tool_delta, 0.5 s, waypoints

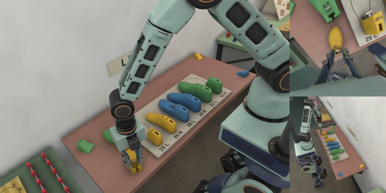R -105 674 447, 0 100 0, 87 0 49, 28. Base. Camera 724, -6 64 76, 100 10 0

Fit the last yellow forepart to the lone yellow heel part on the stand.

R500500501500500500472 B500500500
